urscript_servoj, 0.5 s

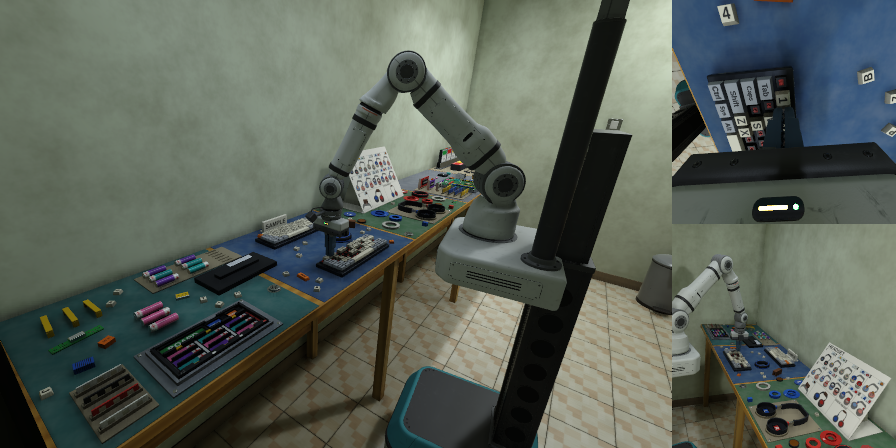R joints -22 42 114 0 25 -59, 505 176 43, 0 0 -100, 98 -17 0, 2. Torso joints 592. Base. Camera 35 1050 523, 43 -83 -36, -88 -47 3
servoj([-0.3759, 0.7246, 1.9905, 0.0029, 0.4285, -1.0237])
rq_move(251)
set_torso([0.592])
set_base([0.000, 0.000, 0.0000])

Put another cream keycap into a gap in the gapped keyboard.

servoj([-0.3529, 0.7110, 1.8556, 0.0054, 0.5845, -0.5952])
rq_move(198)
